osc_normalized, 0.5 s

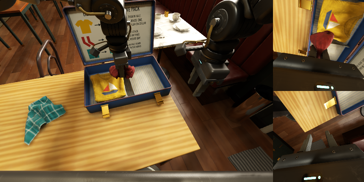R 383 -199 249, 0 -1 -100, 100 1 0, 46. L 506 67 196, 0 0 -100, 96 26 0, 12. Base. Head 0 52. Camera 125 0 556, 61 0 -79, 0 -100 0

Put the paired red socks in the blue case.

[0.000, 0.000, 0.000, 0.000, 0.000, 0.000, 0.16, 0.199, -0.547, -0.098, 0.000, 0.000, 0.000, 0.89, 0.000, 0.000, 0.000, 0.000, 0.000]
